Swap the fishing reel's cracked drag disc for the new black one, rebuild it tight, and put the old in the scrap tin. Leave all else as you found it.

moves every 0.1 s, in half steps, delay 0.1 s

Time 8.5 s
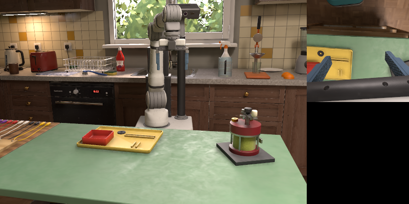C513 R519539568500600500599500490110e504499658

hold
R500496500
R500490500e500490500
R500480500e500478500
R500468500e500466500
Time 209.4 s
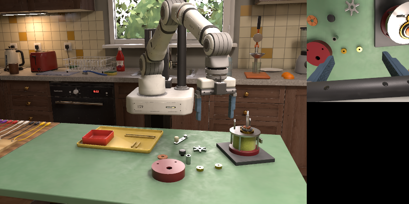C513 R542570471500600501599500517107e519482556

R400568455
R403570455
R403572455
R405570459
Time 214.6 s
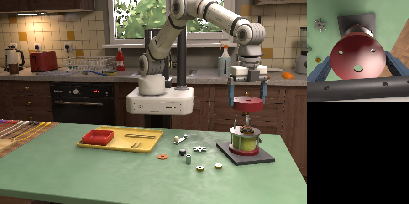C513 R578560492500600500599500517103e534475569

hold
R500526500
R499552503
R499572503
R499568503
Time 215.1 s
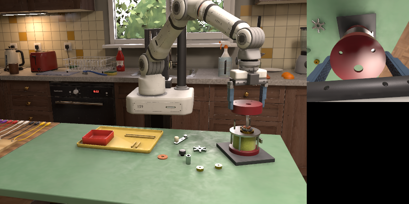C513 R578567492500600500599500517103e535477567

R499550503
R499530503
R500510500
hold
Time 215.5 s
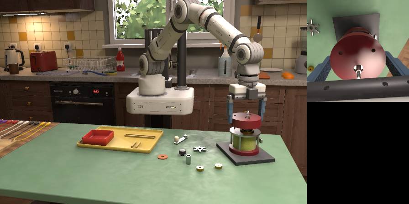C513 R578576492500600500599500517103e536479566

hold
hold
R500510500
R502522499
R500526500
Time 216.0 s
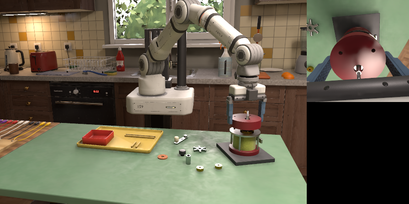C513 R578578492500600500599500517103e537480565

R500520500
hold
R500502500
hold
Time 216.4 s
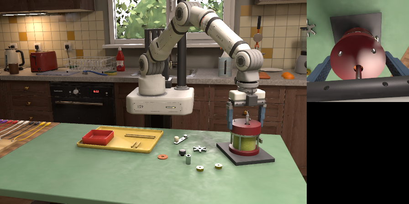C513 R578581492500600500599500517103e537482564

hold
R500500500500500500510
hold
hold
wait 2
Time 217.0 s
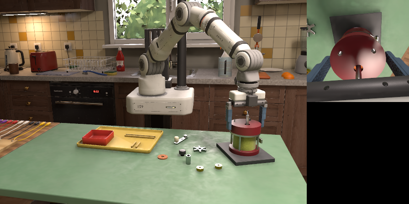C513 R578581492500600500599500517110e537482564

hold
R499486503
R500470500
R500450500
R500438500
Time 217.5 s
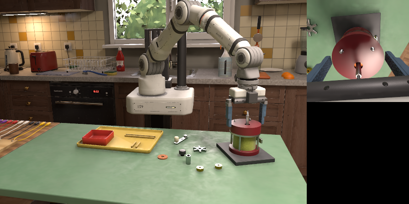C513 R578576492500600500599500517110e536480565

R500430500
R499428498500498500500
R490430492501482502500
R479434478500464500500
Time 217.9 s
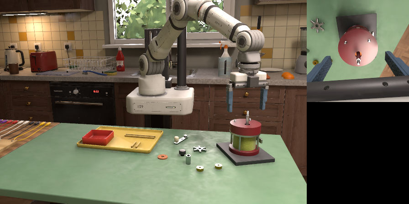C513 R578562491500600500598500521110e534475568

R457454459500452500500
R439480442500448500460
R426516429501440502460
R423546424500434500460
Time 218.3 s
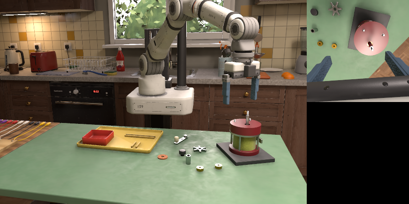C513 R567557481500600500583500555110e529478563

R426574429500430500500
R436590437500428500460
R450606451500428500460
R462612463500430500460
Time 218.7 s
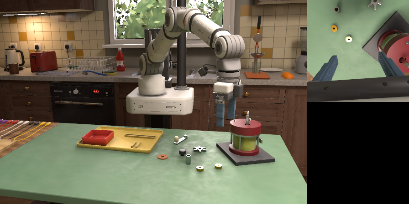C513 R553574468500600501547499588074e525491552

R476604477497438499460
R485586488497448499465
R493560497500466500500
R497536499500480500500
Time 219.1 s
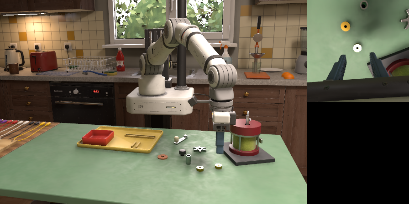C513 R550592464500600500512500599038e524500547

R502516499
hold
hold
hold
R498518501
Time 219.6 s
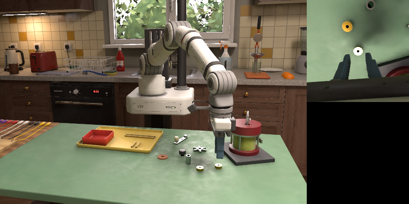C513 R550594464500600500509500600030e524501546

R498536501
R498546501500498500500
R500540500
R501528502
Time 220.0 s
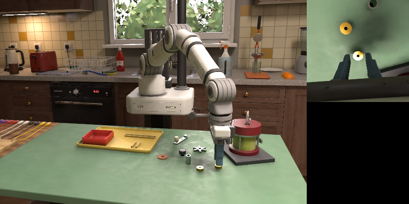C513 R549602464500600500508500600030e525505545

R501520502
hold
R500502500
hold
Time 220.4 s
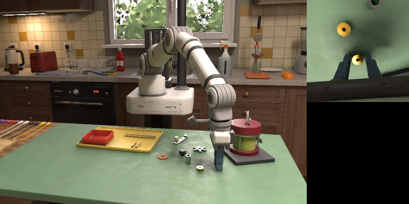C513 R550605464500600500508500600030e525506545

R500500500500500500470
hold
hold
R500498500
hold
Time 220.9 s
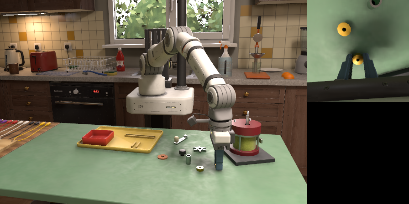C513 R550605464500600500508500600021e525507544

hold
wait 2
R500486500
R501466502500494500500
R503430505500456500500
